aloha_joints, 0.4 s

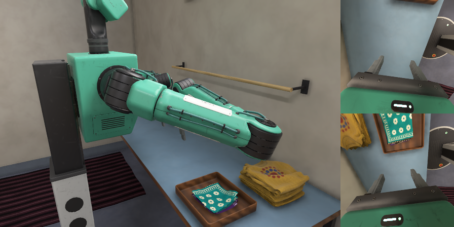R joints 67 42 -75 142 66 -102 4, 382 -138 248, 19 2 -98, -98 0 -19, 76. L joints 74 28 -84 136 68 -100 13, 380 57 246, 19 -4 -98, -98 1 -19, 76. Torso joints 735. Base. Camera -109 -902 637, 43 85 -31, 89 -46 -3
[1.289, 0.497, -1.462, 2.373, 1.181, -1.742, 0.229, 0.69, 1.162, 0.734, -1.313, 2.475, 1.159, -1.785, 0.066, 0.69, 0.735, 0.000, 0.000, 0.000]

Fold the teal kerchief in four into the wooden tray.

[1.319, 0.775, -1.402, 2.487, 1.257, -1.712, 0.082, 0.73, 1.390, 0.494, -1.474, 2.382, 1.263, -1.752, 0.272, 0.73, 0.737, 0.000, 0.000, 0.000]
